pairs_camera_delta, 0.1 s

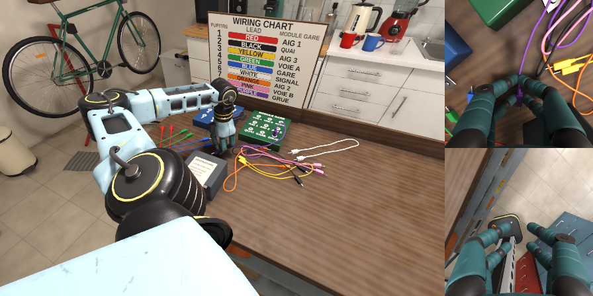R 431 385 83, 0 72 69, 18 68 -71, 25, tips 19 -20 131, 19 20 131, -19 20 131, -19 -20 131. L 2 -1 738, 0 73 69, 48 61 -64, 0, tips 18 3 131, 19 -7 132, -19 -10 131, -19 11 130. Base. Head 66 44. Camera 531, 0 -72 -69

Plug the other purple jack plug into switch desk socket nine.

R: position x=-1 y=+0 z=+0 rotation rx=+0.1 ry=+0.1 rz=-0.1 grip=-1 thumb thumb_x=+0 thumb_y=+0 thumb_z=+0 index index_x=+0 index_y=+1 index_z=+0 middle middle_x=+0 middle_y=+0 middle_z=+0 ring ring_x=+0 ring_y=+0 ring_z=+0 | L: position x=+5 y=-49 z=-28 rotation rx=+3.3 ry=+2.6 rz=-5.2 thumb thumb_x=+0 thumb_y=-25 thumb_z=-16 index index_x=+0 index_y=+38 index_z=-28 middle middle_x=+0 middle_y=+34 middle_z=-24 ring ring_x=+0 ring_y=-34 ring_z=-23 | base forward=+0 left=+0 turn_left=+0.0 | head pan=-0.1 tilt=+0.0
